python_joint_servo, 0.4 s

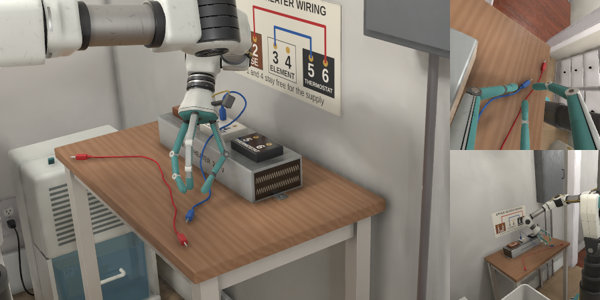R joints 86 12 -114 66 -79 103 68, 448 -103 52, -45 -44 -78, -89 34 32, 35, tips 0 -24 199, 21 12 200, -21 12 200. Torso joints 367. Camera -251 -1286 719, 51 77 -40, 82 -57 -6
arm.servo_j([1.502, 0.214, -1.993, 1.149, -1.379, 1.800, 1.186])
arm.gripper.move(0.035)
arm.move_thumb(0.000, -0.024, 0.199)
arm.move_index(0.021, 0.012, 0.200)
arm.move_middle(-0.021, 0.012, 0.200)
torso.move(0.367)

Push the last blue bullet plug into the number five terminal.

arm.servo_j([1.467, 0.265, -2.009, 1.206, -1.400, 1.750, 1.235])
arm.move_thumb(0.000, -0.025, 0.199)
arm.move_index(0.022, 0.013, 0.199)
arm.move_middle(-0.020, 0.012, 0.199)
